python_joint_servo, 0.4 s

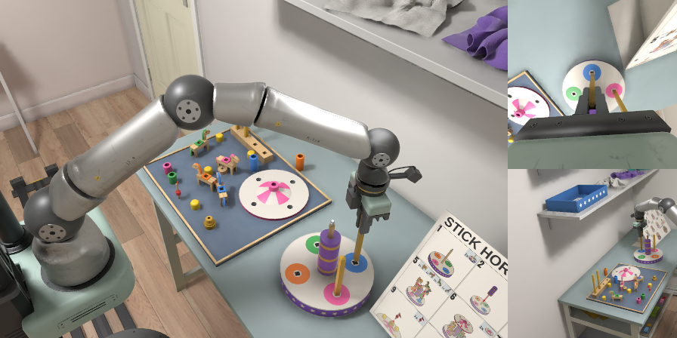R joints 21 49 -19 65 15 68 -17, 600 -335 951, -1 0 -100, -38 -92 0, 10. Torso joints 502. Camera 55 -749 1708, 40 63 -67, 83 -56 -3
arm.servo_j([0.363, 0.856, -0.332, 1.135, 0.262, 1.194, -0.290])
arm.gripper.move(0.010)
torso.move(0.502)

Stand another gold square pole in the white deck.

arm.servo_j([0.365, 0.857, -0.327, 1.151, 0.268, 1.172, -0.294])
arm.gripper.move(0.000)
